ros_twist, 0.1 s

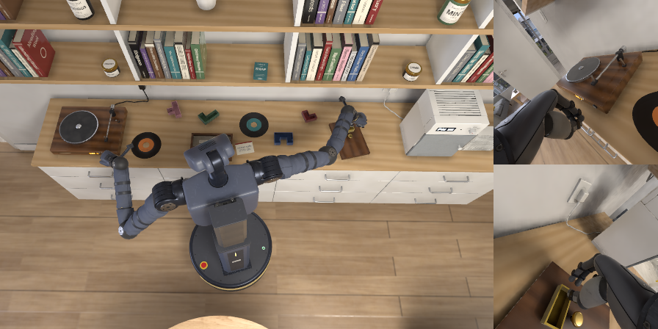R 349 -850 71, 0 0 -100, 3 -100 0, 12, tips 15 33 125, 24 61 126, 6 60 126, -10 40 66, -22 39 59. L 477 493 118, 24 5 -97, -69 -70 -21, 0, tips 15 -45 123, 24 -51 125, 6 -51 124, -10 -43 56, -22 -42 51. Base. Camera -514 47 1829, 41 -12 -91, -28 -96 0

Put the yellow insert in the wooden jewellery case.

right_twist: {linear: {x: 0.006, y: 0.003, z: -0.055}, angular: {x: 0.00, y: 0.00, z: 0.00}}
right_gripper: {position: 0.012}
right_thumb: {thumb_x: 0.000, thumb_y: 0.000, thumb_z: 0.000}
right_index: {index_x: 0.000, index_y: 0.000, index_z: 0.000}
right_middle: {middle_x: 0.000, middle_y: 0.000, middle_z: 0.000}
right_ring: {ring_x: 0.000, ring_y: 0.000, ring_z: 0.000}
right_little: {little_x: 0.000, little_y: 0.000, little_z: 0.000}
left_twist: {linear: {x: 0.000, y: 0.000, z: 0.000}, angular: {x: 0.00, y: 0.00, z: 0.00}}
left_gripper: {position: 0.000}
left_thumb: {thumb_x: 0.000, thumb_y: 0.000, thumb_z: 0.000}
left_index: {index_x: 0.000, index_y: 0.000, index_z: 0.000}
left_middle: {middle_x: 0.000, middle_y: 0.000, middle_z: 0.000}
left_ring: {ring_x: 0.000, ring_y: 0.000, ring_z: 0.000}
left_little: {little_x: 0.000, little_y: 0.000, little_z: 0.000}
cmd_vel: {linear: {x: 0.000, y: 0.000}, angular: {z: 0.00}}
